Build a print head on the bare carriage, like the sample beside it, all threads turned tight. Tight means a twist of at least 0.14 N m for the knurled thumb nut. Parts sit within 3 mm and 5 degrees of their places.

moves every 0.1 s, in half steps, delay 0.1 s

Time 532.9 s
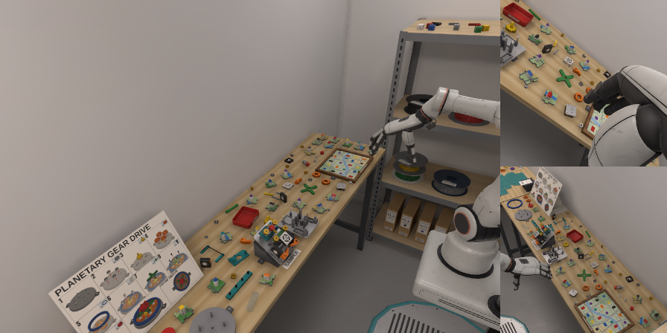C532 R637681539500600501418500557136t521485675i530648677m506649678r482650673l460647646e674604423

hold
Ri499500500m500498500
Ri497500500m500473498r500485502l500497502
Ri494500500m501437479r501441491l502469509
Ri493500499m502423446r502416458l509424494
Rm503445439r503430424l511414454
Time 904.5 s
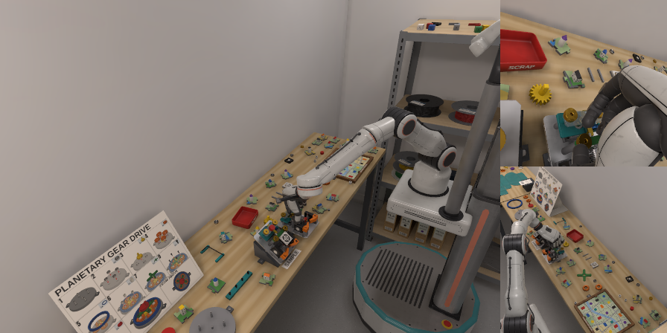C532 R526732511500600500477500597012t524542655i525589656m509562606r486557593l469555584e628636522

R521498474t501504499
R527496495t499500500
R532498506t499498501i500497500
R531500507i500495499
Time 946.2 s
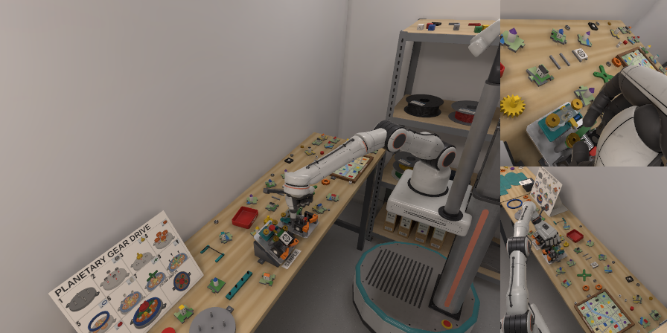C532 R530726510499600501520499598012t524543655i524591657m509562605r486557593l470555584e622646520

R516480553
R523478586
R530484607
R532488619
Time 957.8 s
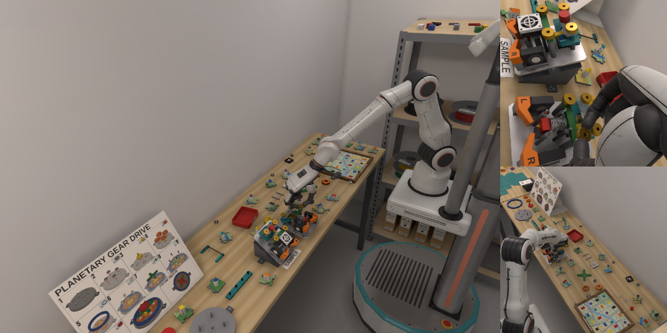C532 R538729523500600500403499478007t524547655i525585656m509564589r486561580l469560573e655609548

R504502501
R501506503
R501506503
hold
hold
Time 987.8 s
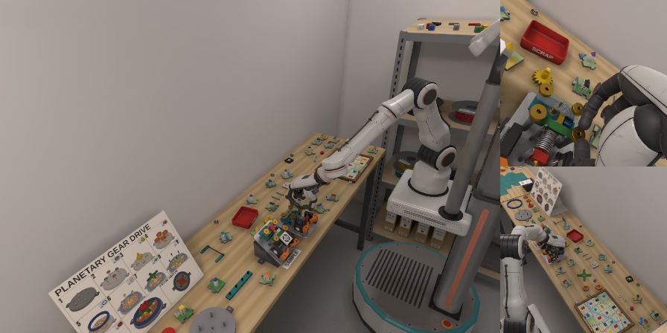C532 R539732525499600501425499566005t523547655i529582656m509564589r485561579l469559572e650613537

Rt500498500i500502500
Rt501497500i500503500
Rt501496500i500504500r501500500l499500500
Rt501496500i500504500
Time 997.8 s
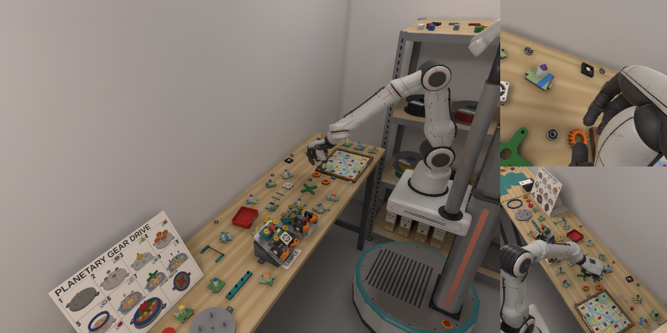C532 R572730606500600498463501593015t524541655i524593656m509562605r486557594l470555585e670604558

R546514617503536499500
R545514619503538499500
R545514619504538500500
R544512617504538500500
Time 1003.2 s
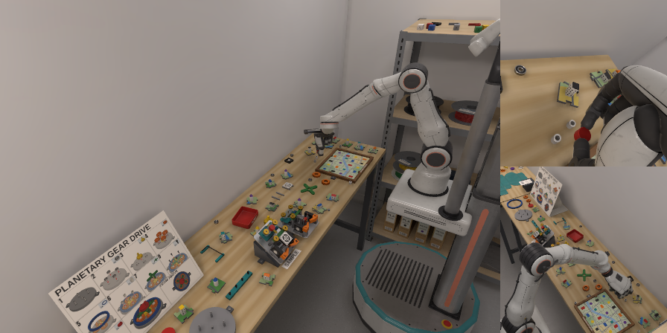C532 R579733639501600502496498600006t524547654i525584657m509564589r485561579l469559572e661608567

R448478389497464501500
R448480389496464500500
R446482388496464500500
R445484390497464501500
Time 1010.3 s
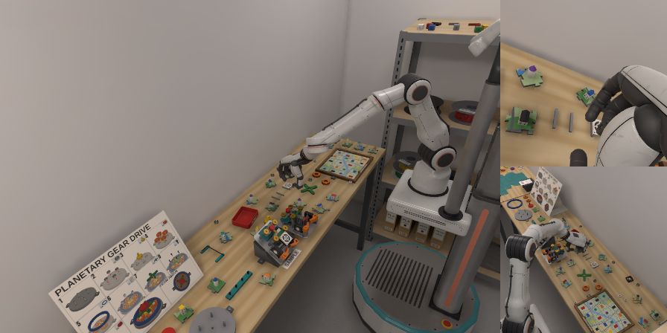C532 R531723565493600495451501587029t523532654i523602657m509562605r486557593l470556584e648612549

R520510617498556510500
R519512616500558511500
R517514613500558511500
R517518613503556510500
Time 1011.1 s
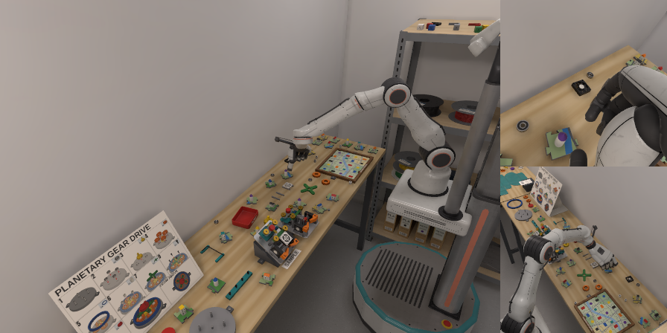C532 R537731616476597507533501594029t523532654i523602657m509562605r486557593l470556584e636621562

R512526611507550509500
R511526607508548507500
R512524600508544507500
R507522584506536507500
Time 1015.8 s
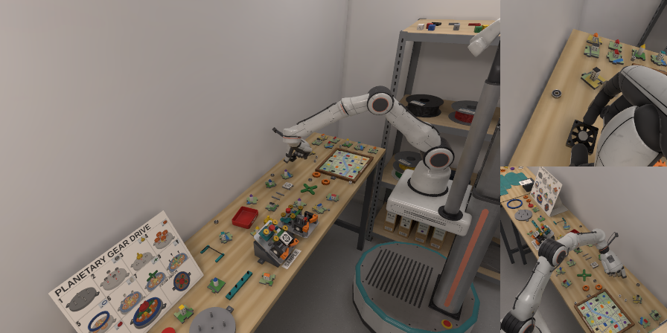C532 R542734629473594523570503571019t524539655i524594656m509564589r486561579l469560572e629628567

R506468382497496501500
R501470383496496500500
R500470380496496500500
R499474382496496500500
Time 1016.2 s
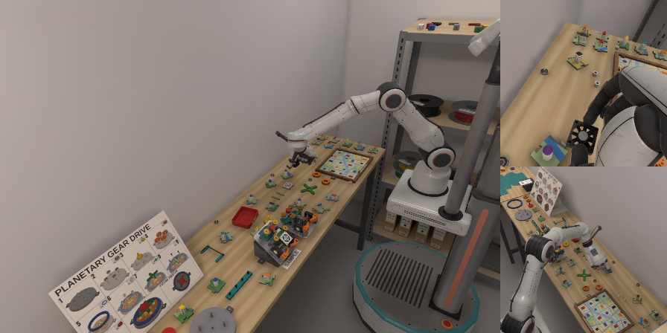C532 R542727603471593521568505573019t524539655i524594656m509564589r486561579l469560572e634622556

R497476382496496500500
R496478381496496500500
R494478378
R496480381497496501500
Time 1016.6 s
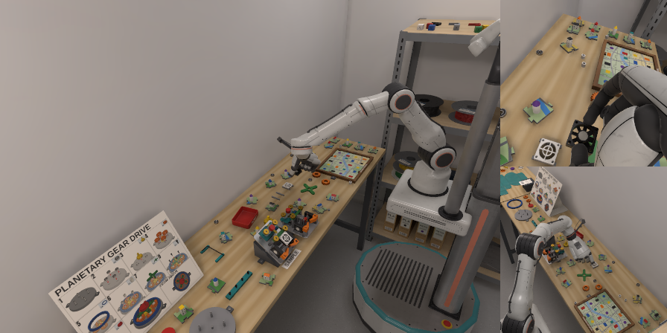C532 R541722576470594519567507574019t524539655i524594656m509564589r486561579l469560572e636620546

R496484381
R496486381496496500500
R494490380495496502500
R495494376
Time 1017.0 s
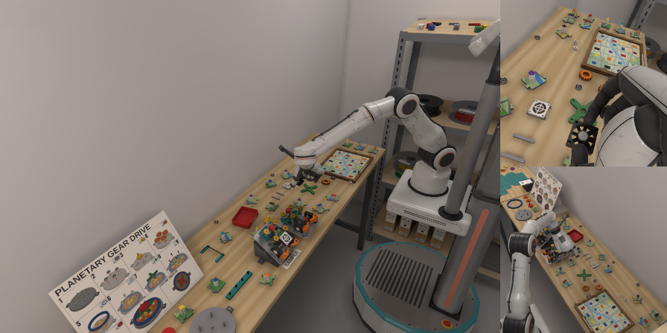C532 R540719549468593516564508576019t524539655i524594656m509564589r486561579l469560572e636622537

R497500377497496501500
R496504381
R498512386496496500500
R497522399
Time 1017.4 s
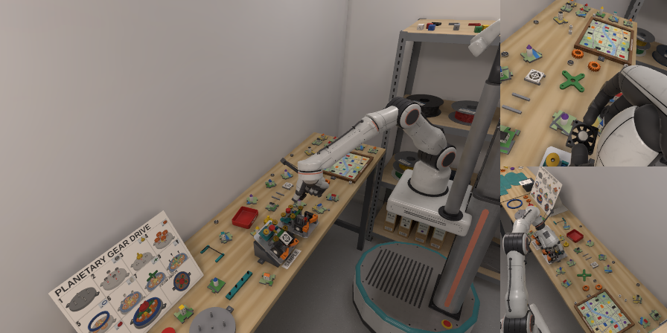C532 R539720523468594515563509577019t524539655i524594656m509564588r486561579l469560572e633629526

R499534429
R500538460
R502524484
hold
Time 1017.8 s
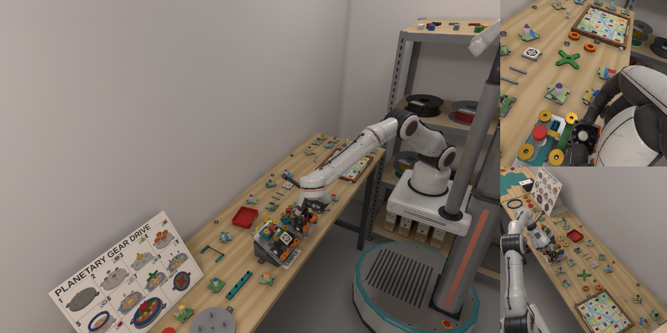C532 R539727512468594514563509577019t524539655i524594656m509564588r486561579l469560572e630635520

R501498503
hold
R502498501499500502500
R502498501
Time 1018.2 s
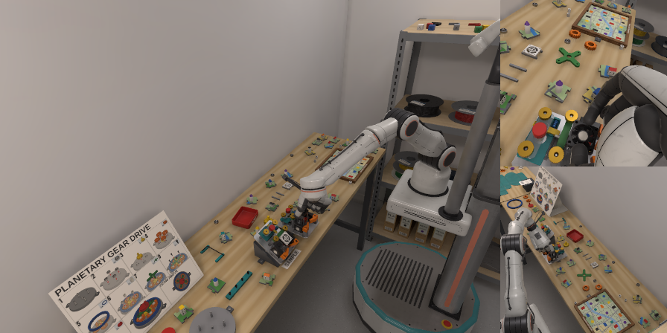C532 R539727512467593514562510578019t524539655i524594656m509564588r486561579l469560572e630634520

R502502501
R504510501497500501500
R504510500
hold
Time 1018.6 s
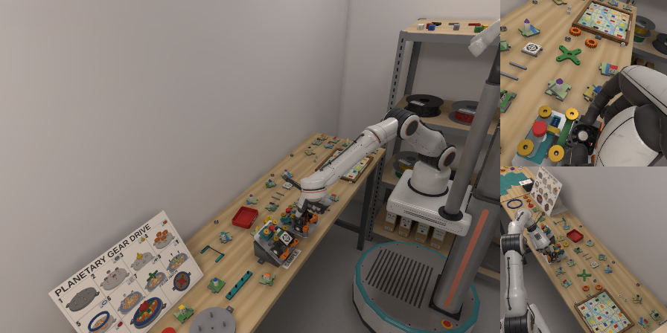C532 R539729512467593513562512577019t524539655i524594656m509564588r486561579l469560572e630634520

R502498501
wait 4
R502500501
R502502501
R502502501
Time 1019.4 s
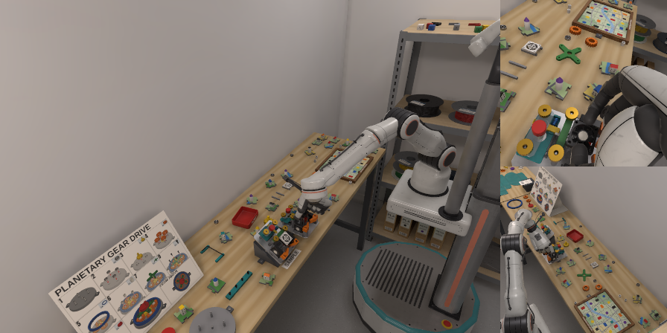C532 R539729512467593513562512577019t524539655i524594656m509564588r486561579l469560572e630634520

R502502501
R504502501
R504504501
R502504501
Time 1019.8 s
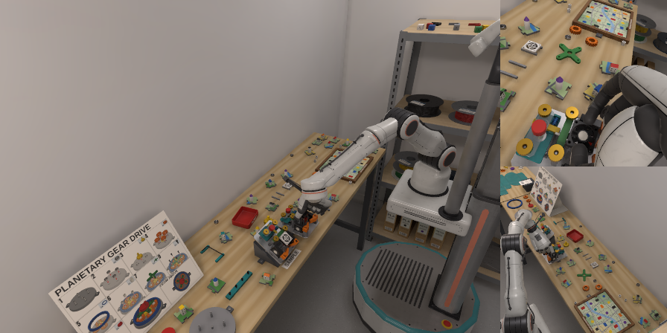C532 R539730512466593513562512577019t524539655i525594656m509564588r486561579l469560572e630634520

R502506501
R502506501
R502506501
R502506501
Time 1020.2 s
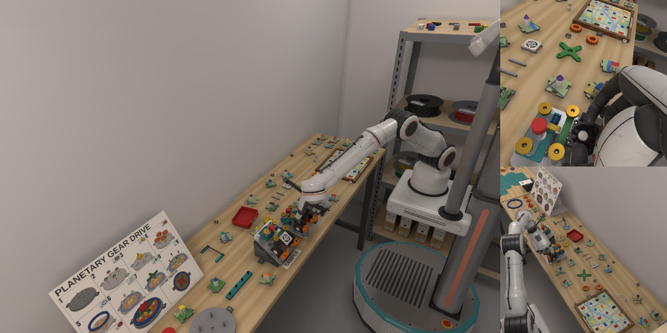C532 R539732512467593513562512577019t524539655i525594656m509564588r486561579l469560572e630635520

R502506501
R502506501
R502504501t501506498i500496499
R502502501
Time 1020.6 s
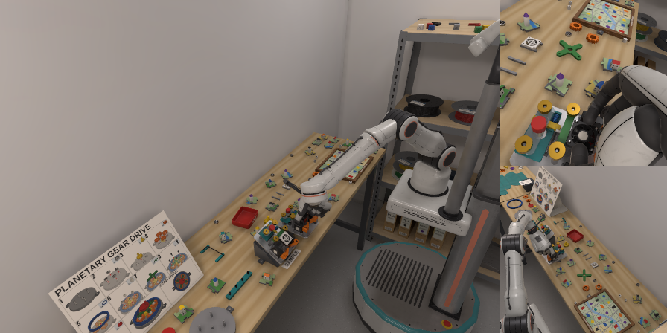C532 R539733512466593513562512577019t524539655i524594656m509564588r486561579l469560572e629635520

hold
hold
R502498501
hold
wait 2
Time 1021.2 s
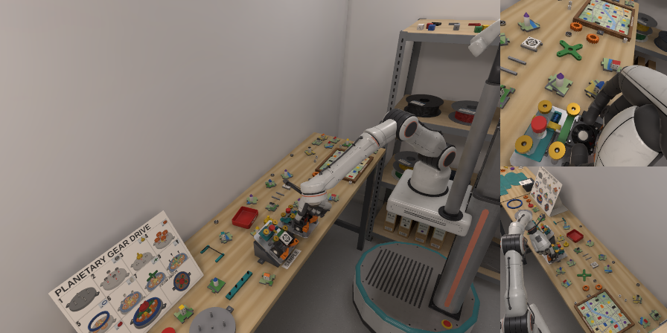C532 R539733512467593513562512577019t524539655i524594657m509564588r486561579l469560572e629635520

Rt500504498i500497499
Rt500501500i500499500
Rt500499500i500501500
Rt500498500i500502500
Rt500497500i500503500
hold
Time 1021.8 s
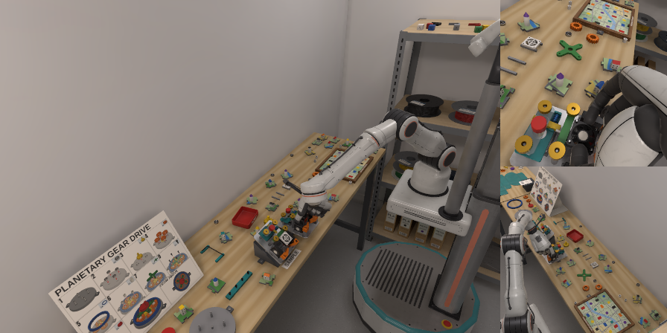C532 R539733512467593513562512577022t524537655i524596657m509564588r486561579l469560572e629635520

Ri500502500m500499502r500499501l500499501
Rm500499508r500498506l501498505
Rm500497511r500498505l500498504
Rm500498511r500498509l501498508
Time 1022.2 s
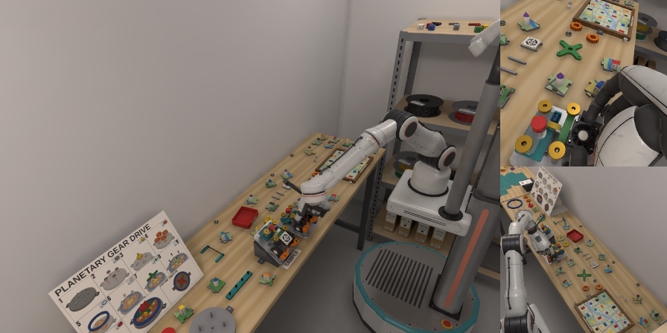C532 R539733512467593513562512577023t524536655i524598657m509562596r486559584l469558576e629635520

R502496501m500500508r500499506l500499505
R502490501m500501505r500500505l501500504
R504482501m500501503r500500503l501500502
R504470501r500500503l501500502
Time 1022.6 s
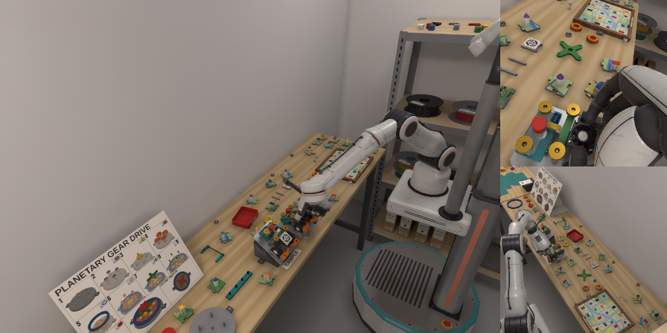C532 R539731512467593513562512578023t524536655i524598657m509562604r486558591l469557581e630634520

R502468501m500500501l500500502
R502480501r500499502l500499502
hold
Rl501499501
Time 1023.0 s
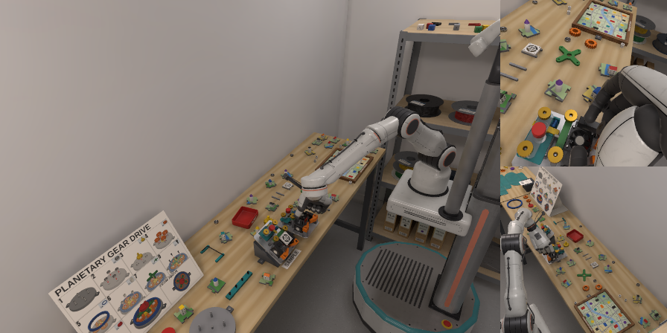C532 R539727512467593513562512577023t524536655i524598657m509562605r486557594l469556584e631633521

hold
R503494510t499498500i499502500
R510480531
R512472558
R508472588
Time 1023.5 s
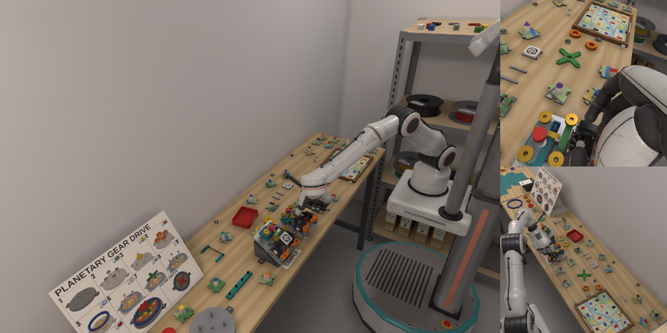C532 R540725517466593513562512577026t523534655i523600657m509562605r486557594l470555584e633629524

R499484611499500497500
R489500615496502492500
R482514615497504486500
R480524616496504483500
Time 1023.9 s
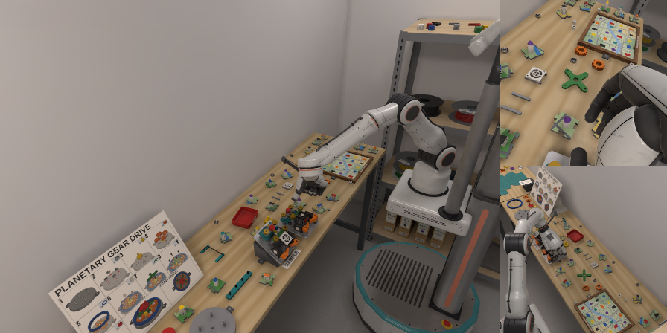C532 R539723540470595511563511577026t523534655i523600657m509562605r486557594l470555584e632626535

R481526614494504483500
R484528616494504481500
R490530612494502481500
R494530607492502482500
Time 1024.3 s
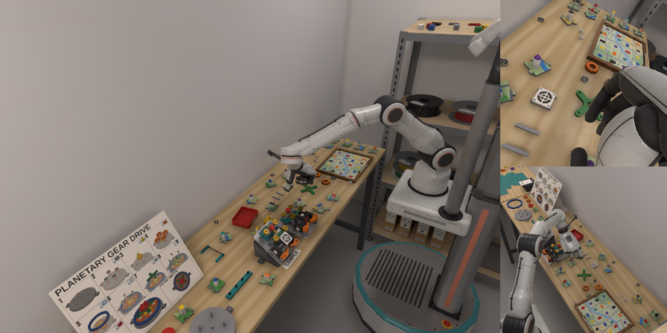C532 R535730565485599506566505575026t523534655i523600657m509562605r486557594l470555584e623634546

R498528596494504483500
R500526579495504485500
R501518554496502488500
R504506525
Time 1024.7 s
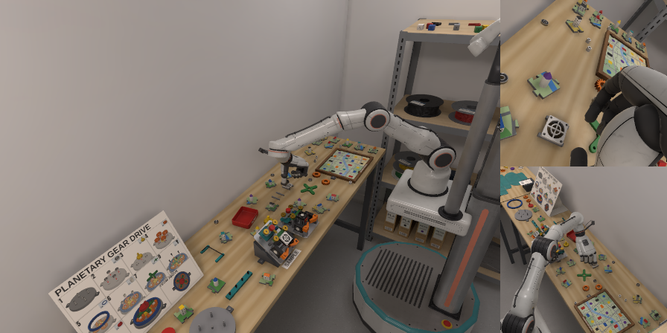C532 R535736585498600500568501573026t523534655i523600657m509562605r486557594l470555584e616643555

hold
R503498499502500501500
hold
R502498501
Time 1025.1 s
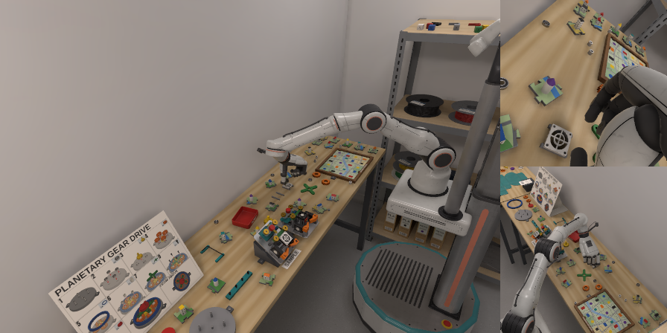C532 R535737586500600500568500573026t523534655i523600657m509562605r486557594l470555584e615644555

R499502502
R493516508
R486532514
R485540518
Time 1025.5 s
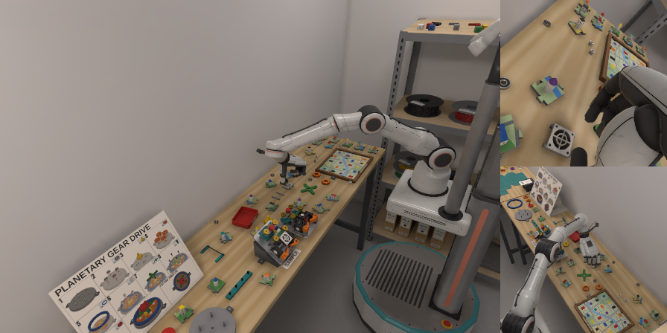C532 R533740587500600500568500573026t523534655i523600657m509562605r486557594l470555584e613648556

R488536515499498502500
R495528507
R500520500
hold
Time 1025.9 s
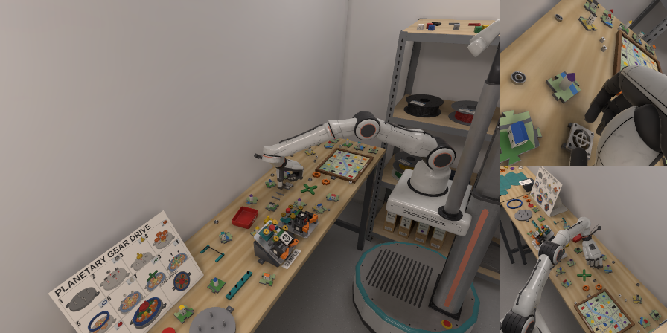C532 R531747590500600500568500574026t523534655i523600657m509562605r486557594l470555584e611653557

hold
R504496501
hold
Rt501506500i501495500
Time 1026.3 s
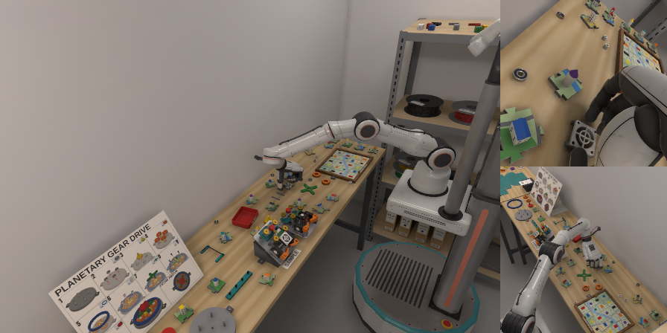C532 R531748590500600500568500574026t523534655i523600657m509562605r486557594l470555584e611652557

Rt501507500
Ri501494500
Ri500494500
Rt499497500i500498499
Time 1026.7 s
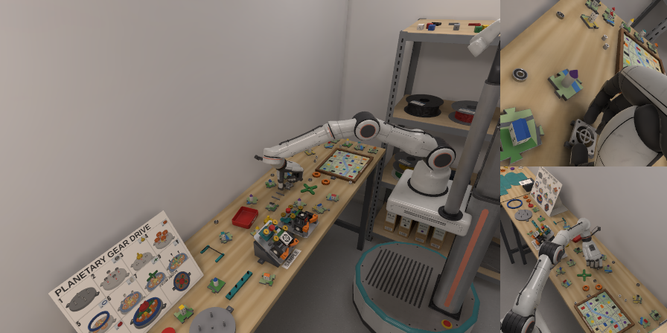C532 R531748590500600500568500574018t524540655i524595657m509562605r486557594l470555584e611652557

Rt500500499i501497498m500500498r500501498l500500499
Rm500500495r500500496l501500496
Rt500504499i500496499r500500496
R502496501i500496499m500500495r500500496l501501496
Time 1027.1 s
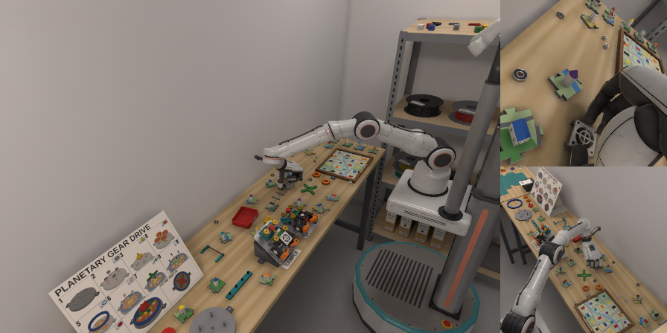C532 R531748590500600500568500574018t524538654i525593656m509562602r486557591l470555582e611652557

R502490501t500504499m500500496r500500496l500501497
R503482499t501505499i501495499m500500496r500500496l500501497
R503474499t501506498i501494498m500500496r499501496l500501497
R504472500m500500496r499501496l500501497
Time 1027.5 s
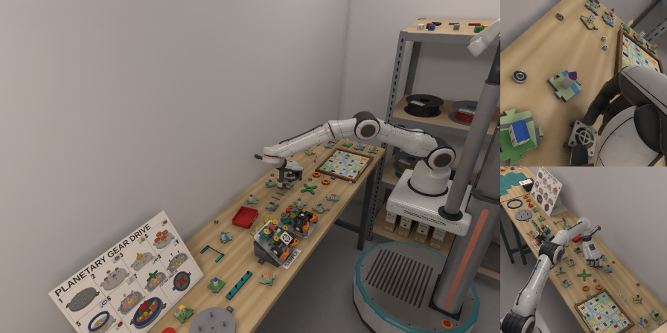C532 R531746590500600500568500574018t524538655i524593657m509562596r486557586l470557578e612651556

R504472501t500506498m500500496r500501496l500501497
R502476501m500501496r500501497l500501497
R502486501
Rm500501497r499502498l500501498
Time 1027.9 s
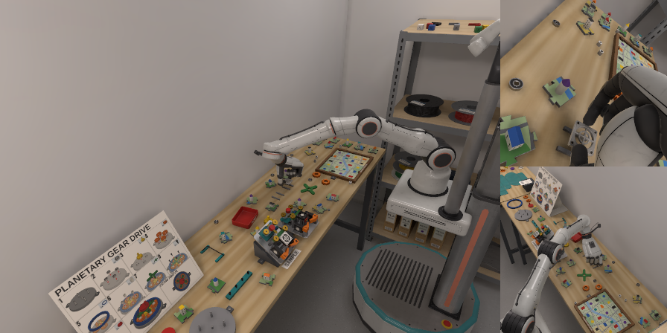C532 R531741590500600500568500574018t524538655i524593657m509563591r486558582l469558574e612649556

hold
hold
R506490485500486500500m500501500r500502499
R508480467500470500500
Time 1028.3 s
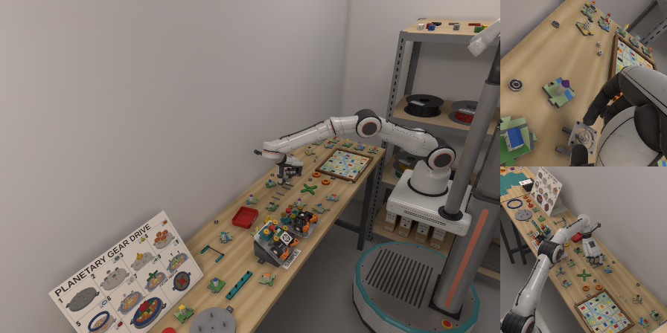C532 R531741589500600500567500575019t524538655i524593657m509563589r486560580l469559572e613648556

R511466436502456501500
R512462411501444503500
R510458393501438503500
R507458391501440503500
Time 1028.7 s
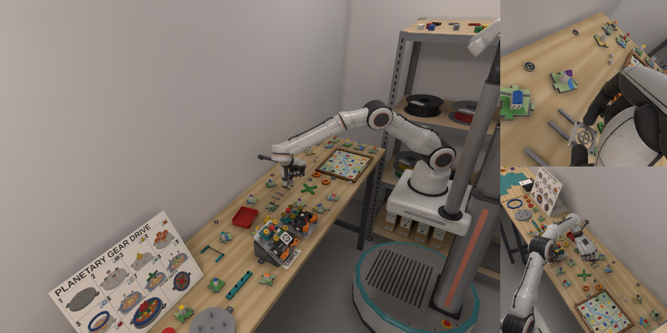C532 R533734573499600500535500594019t524538655i524593657m509564589r486561580l469559572e625631546

R501458389501440503500
R498458390499440502500
R499460389499440502500
R503466388499440502500
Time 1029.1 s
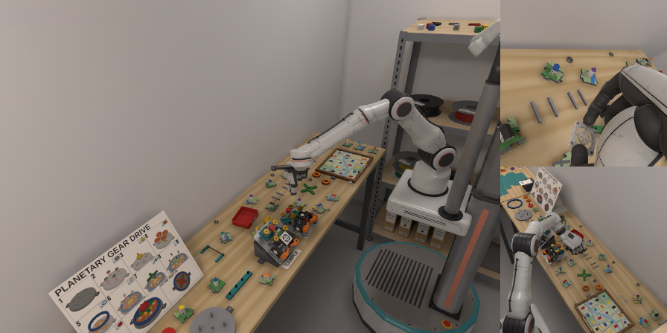C532 R532725549497600501489499599019t524538655i524593657m509564589r486561580l469559572e637621538

R510476388497440501500
R519486387497440501500
R525502398497444503500
R527518410495448502500
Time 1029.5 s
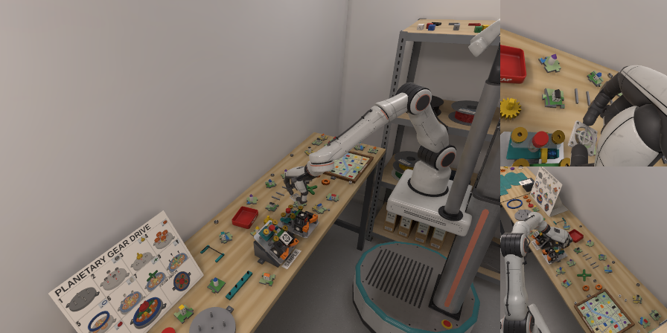C532 R535722524497600500446498584019t524538655i524593657m509564589r486561580l469559572e648615534

R521532439496460500500
R513538466497472501500
R506526489497486501500
R504508500
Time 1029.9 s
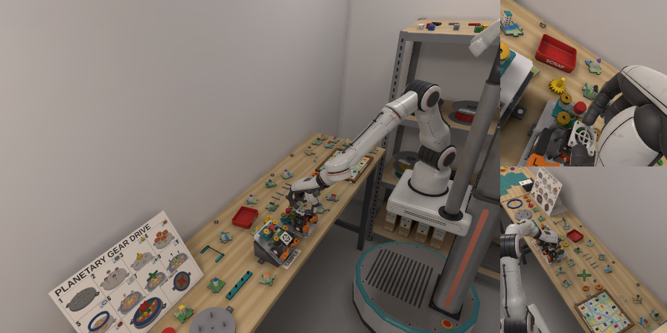C532 R539729512497600499425498566019t524538655i524593657m509564589r486561580l469559572e651613533

hold
hold
hold
hold
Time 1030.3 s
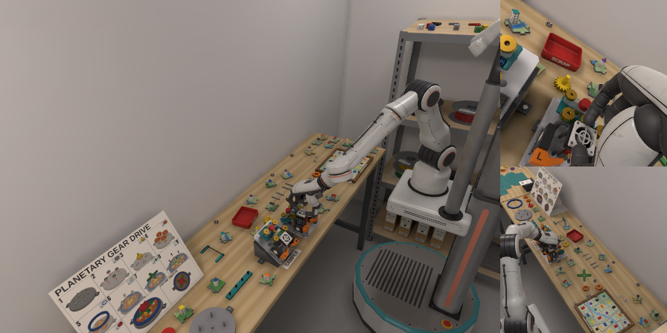C532 R539729512496600497425499566019t524538655i524593657m509564589r486561580l469559572e651613533

R499498502
R499498504
hold
hold
hold
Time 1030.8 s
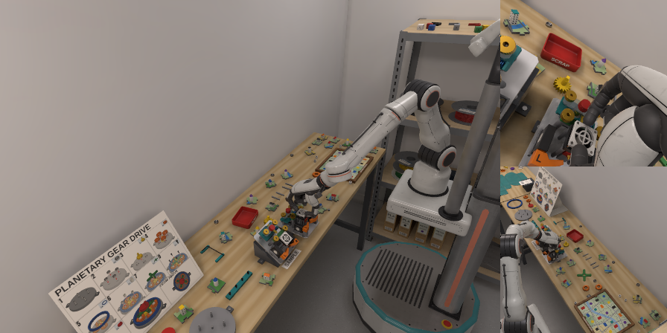C532 R538729512496600497425499566019t524538655i524593657m509564589r486561580l469559572e651613533

R502500501
R502504501497500501500
R502504501
R501504503
R501504503
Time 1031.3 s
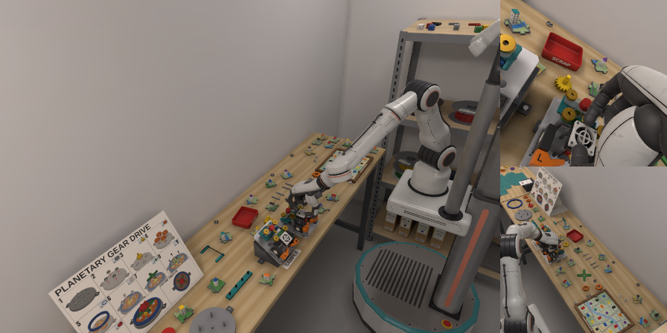C532 R538730512496600496425499566019t524538655i524593657m509564589r486561580l469559572e650613533

R502504501
R502504501
R502504501
R502498501
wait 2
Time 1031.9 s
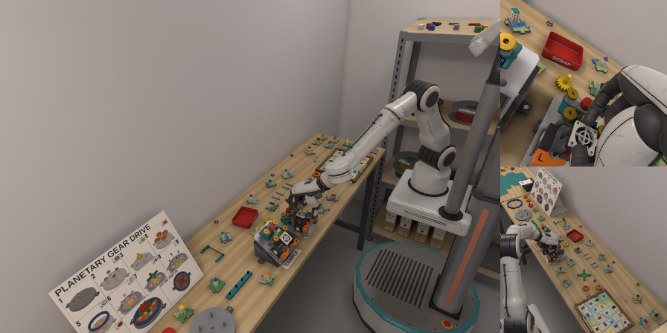C532 R538731512496600496425499566019t524538655i524593656m509564589r486561580l469559572e650614533

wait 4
Rt500503499i500497499
Rt500499500i500501500
hold
Rt500498500i500502500
Rt500498500i500503500m500499502r500499501l500499501
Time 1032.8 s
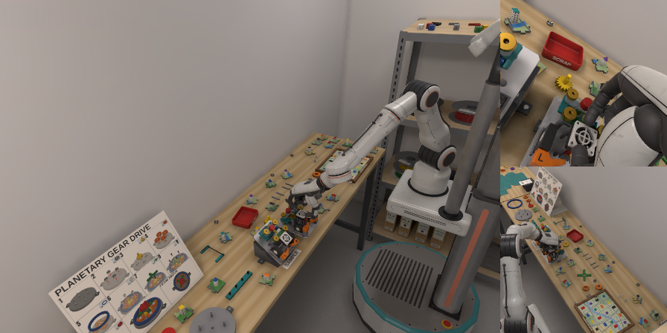C532 R538731512496600496425499566021t524537655i524594657m509564589r486561580l469559572e650614533

Rt500499500m500499507r500496504l501498505
Rm500497511r500495506
Rm500498511r500498508l501498508
R501494503t500501500m500500508r500500506
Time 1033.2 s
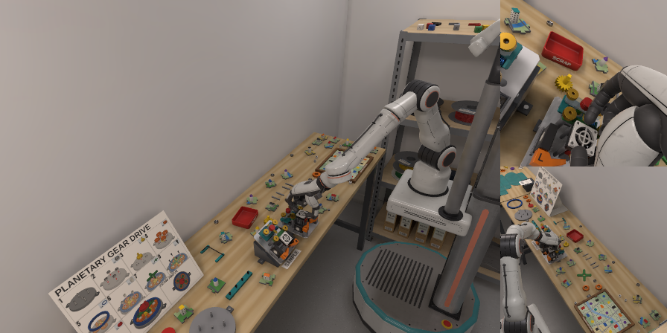C532 R538731512496600496425499566021t524536655i524596656m509561600r486556586l469556578e650614533

R501486503m500501505r500500504l500500504
R502474501r500500503l501500502
R502466501r500500503l501500503
R502470501r500500503
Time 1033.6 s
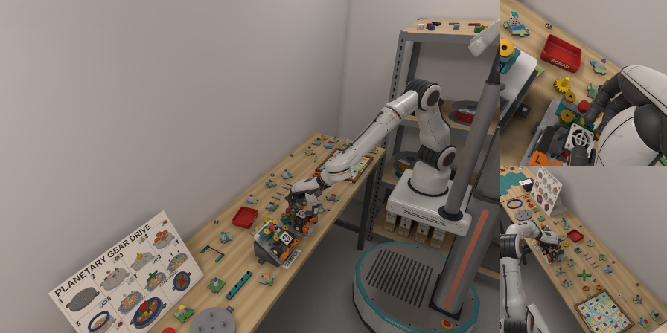C532 R538726512496600496425499566021t524537655i524596657m509562605r486557591l470556583e652612534

hold
Rr500500501
hold
hold
